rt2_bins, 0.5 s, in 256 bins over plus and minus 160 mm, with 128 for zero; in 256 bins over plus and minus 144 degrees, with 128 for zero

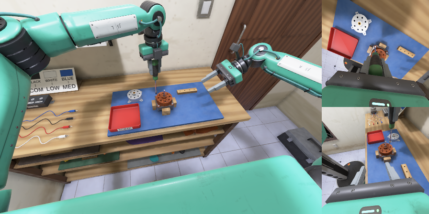R 507 -295 202, 0 82 -58, 100 0 0, 60. L 612 -72 234, 0 0 -100, 29 -96 0, 29. Base. Head -10 50. Camera 131 -16 548, 63 -11 -77, -17 -98 0

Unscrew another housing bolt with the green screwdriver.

0 128 128 128 128 128 128 115 128 128 128 128 128 71 255 128 128 128 128 128
